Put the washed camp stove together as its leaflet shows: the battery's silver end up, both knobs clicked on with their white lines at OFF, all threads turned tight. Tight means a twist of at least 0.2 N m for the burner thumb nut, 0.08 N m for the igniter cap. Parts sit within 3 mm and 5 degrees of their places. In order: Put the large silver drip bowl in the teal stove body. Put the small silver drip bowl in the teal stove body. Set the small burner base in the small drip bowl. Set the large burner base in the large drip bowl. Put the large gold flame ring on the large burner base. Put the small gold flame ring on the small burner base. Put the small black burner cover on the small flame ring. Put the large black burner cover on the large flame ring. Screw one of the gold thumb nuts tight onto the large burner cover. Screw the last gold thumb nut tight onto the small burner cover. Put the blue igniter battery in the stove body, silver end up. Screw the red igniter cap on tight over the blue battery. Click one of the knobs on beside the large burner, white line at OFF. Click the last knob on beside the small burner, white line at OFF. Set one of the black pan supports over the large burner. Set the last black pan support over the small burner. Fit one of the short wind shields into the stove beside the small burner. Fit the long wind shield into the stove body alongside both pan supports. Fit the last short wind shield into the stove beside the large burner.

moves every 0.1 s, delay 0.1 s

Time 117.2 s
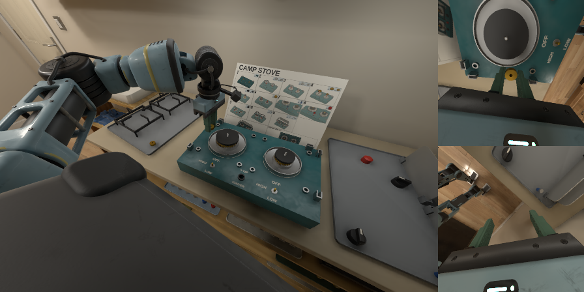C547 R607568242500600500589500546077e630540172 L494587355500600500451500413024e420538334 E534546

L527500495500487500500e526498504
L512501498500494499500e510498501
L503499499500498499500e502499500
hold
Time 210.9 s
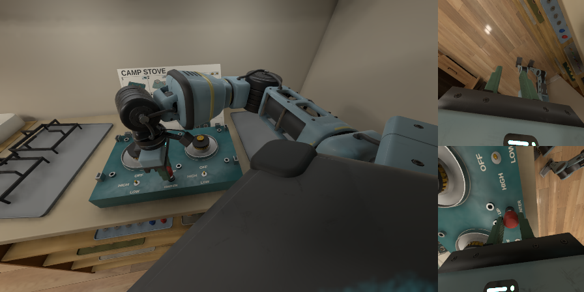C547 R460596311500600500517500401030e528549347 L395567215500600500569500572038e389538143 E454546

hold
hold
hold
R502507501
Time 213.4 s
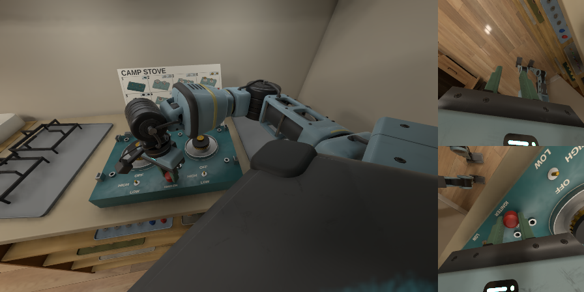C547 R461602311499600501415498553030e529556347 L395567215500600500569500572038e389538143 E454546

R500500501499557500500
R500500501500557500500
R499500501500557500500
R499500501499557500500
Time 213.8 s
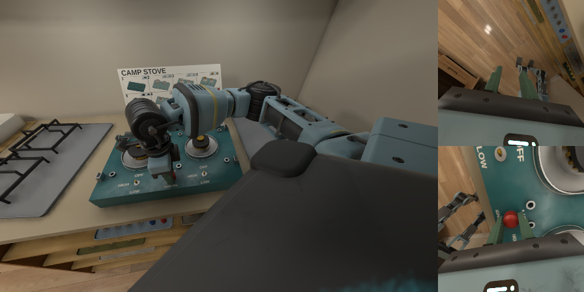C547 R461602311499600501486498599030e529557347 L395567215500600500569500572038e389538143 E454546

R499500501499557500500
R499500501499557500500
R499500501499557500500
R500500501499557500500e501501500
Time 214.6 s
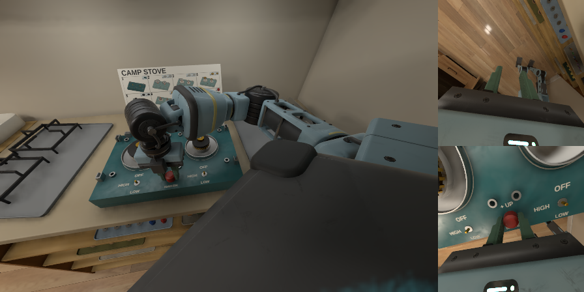C547 R461602311500600501600500498030e529560347 L395567215500600500569500572038e389538143 E454546

R500500501500553501500
R500500501500533500500
hold
hold
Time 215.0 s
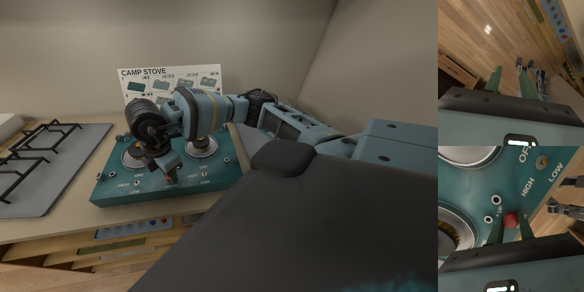C547 R461602311500600501574501433030e529562346 L395567215500600500569500572038e389538143 E454546

hold
R500500501500500500510
R500500501500500500509
hold
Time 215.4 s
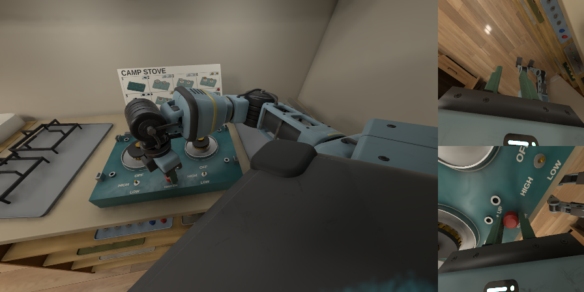C547 R461602311500600501573501432039e529562346 L395567215500600500569500572038e389538143 E454546

hold
R500500500500487500500
R500500500500464500500
R500500500500448501500e502493502
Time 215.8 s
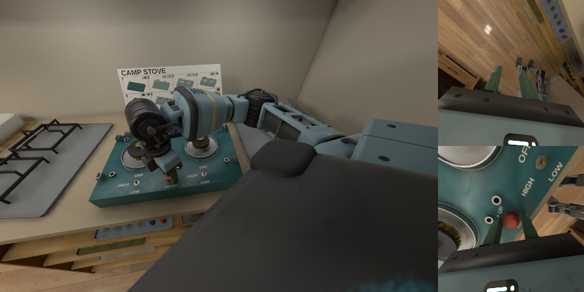C547 R461602311500600501578501438039e529562346 L395567215500600500569500572038e389538143 E454546

R500500500500443501500
R500500500501443500500
R500500500501443500500
R500500500500443500500
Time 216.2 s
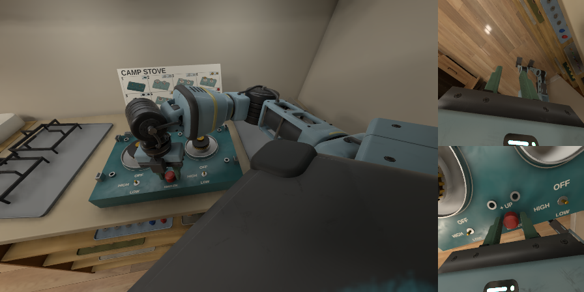C547 R461602311499600501599500515039e529560347 L395567215500600500569500572038e389538143 E454546

R500500500500444500500
R500500500500443500500e501494501
R500500500500443500500
R500500500500443500500
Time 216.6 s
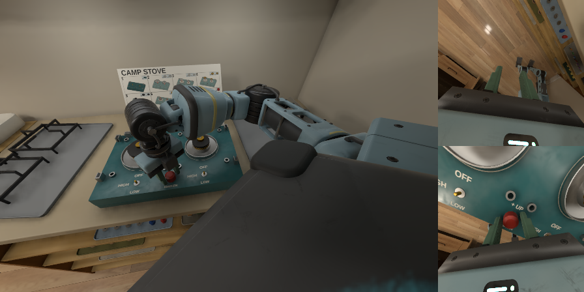C547 R461603311500600501553499585039e529558347 L395567215500600500569500572038e389538143 E454546

R500500500500443500500
R500499500500443501500
R500500500500443500500e501495501
R500500500500443500500
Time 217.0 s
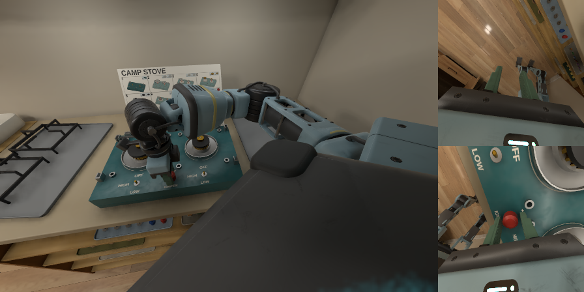C547 R461602311499600501470499595039e529557347 L395567215500600500569500572038e389538143 E454546

R500500500500443500500
R500500500500443500500
R500500500500443500500
R500500500500443500500e500495501
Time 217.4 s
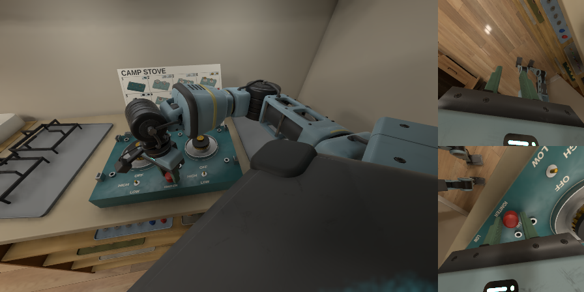C547 R461603311499600501408499538039e529556347 L395567215500600500569500572038e389538143 E454546

R500500500500443500500
R500500500500443500500
R500500500500443500500
R500500500500442500500e500496500
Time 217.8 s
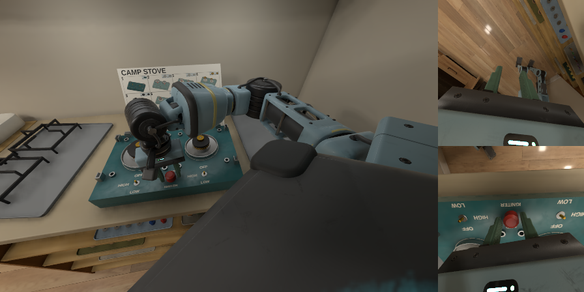C547 R461602311499600501411500455039e529554348 L395567215500600500569500572038e389538143 E454546

R500500500500443500500
R500500500500444500500
R500501500500443500500
R500500500500452500500
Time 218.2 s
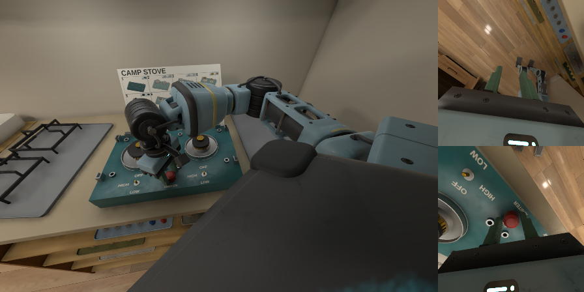C547 R461603311499600501477501403039e529554348 L395567215500600500569500572038e389538143 E454546

R500500500500470500500e501496501
R500500500500484500478
hold
hold
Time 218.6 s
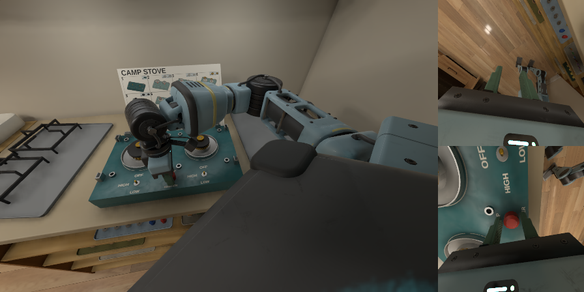C547 R461602311500600501528501404036e529552348 L395567215500600500569500572038e389538143 E454546

hold
R500500501500513500490
R500500501500537500490
R500500501500553500490
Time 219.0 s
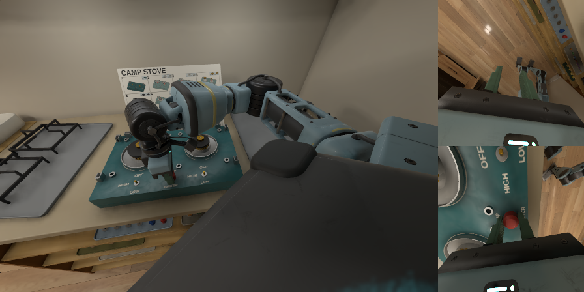C547 R461603311500600501522501402030e529553348 L395567215500600500569500572038e389538143 E454546

R500500501500558500500
R500500501500559500500
R500500501500560500500
R500500501500559500500
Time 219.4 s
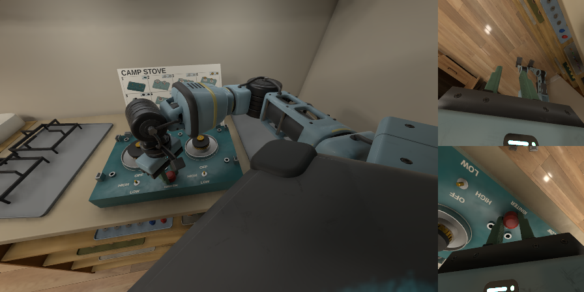C547 R461603311499600501442500418030e529554348 L395567215500600500569500572038e389538143 E454546

R500499501500558500500e500499500
R500499501500559500500
R500499501500559500500
R500499501499559500500
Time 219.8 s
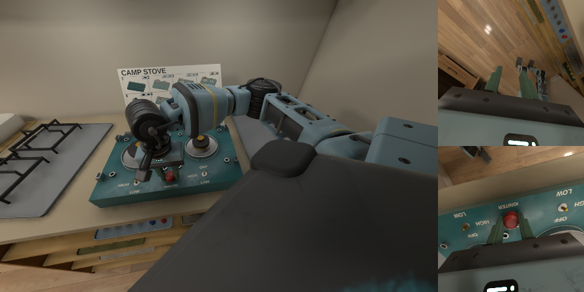C547 R461603311499600501400499493030e529555348 L395567215500600500569500572038e389538143 E454546

R500499501499559500500
R500499501500560500500
R500499501500559499500
R500499501500558499500e500500500
